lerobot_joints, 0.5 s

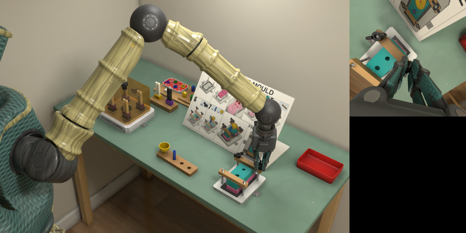R joints 136 13 -56 98 39 -52 83, 540 -753 104, 1 0 -100, 33 -95 0, 13. Torso joints 536. Base. Camera -669 -1052 1230, 70 38 -60, 47 -88 0
{"j1.pos": 136.3, "j2.pos": 13.3, "j3.pos": -56.2, "j4.pos": 98.2, "j5.pos": 38.6, "j6.pos": -51.5, "j7.pos": 83.0, "grip.pos": 11, "t1.pos": 536.0, "forward.pos": 0.0, "left.pos": 0.0, "turn_left.pos": 0.0}

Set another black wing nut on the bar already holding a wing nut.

{"j1.pos": 125.7, "j2.pos": 7.5, "j3.pos": -65.1, "j4.pos": 98.2, "j5.pos": 54.2, "j6.pos": -60.5, "j7.pos": 137.8, "grip.pos": 0, "t1.pos": 536.0, "forward.pos": 0.0, "left.pos": 0.0, "turn_left.pos": 0.0}
